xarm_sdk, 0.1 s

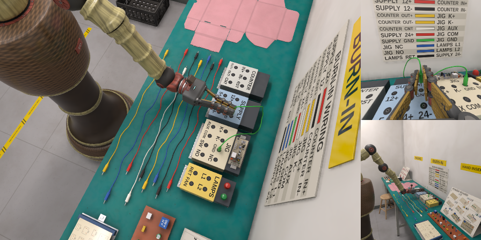R 816 -199 106, 92 -39 -4, -39 -92 1, 10. Base. Camera 711 -587 895, -8 38 -92, 99 11 -5
arm.set_servo_cartesian([815.8, -199.0, 106.0, 170.8, -87.7, -13.7])
arm.set_gripper_position(63)
base.move(0.0, 0.0, 0.0)

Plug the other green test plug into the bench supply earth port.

arm.set_servo_cartesian([815.6, -197.2, 95.6, 136.1, -88.2, 20.6])
arm.set_gripper_position(0)
base.move(0.1, -0.1, 0.0)
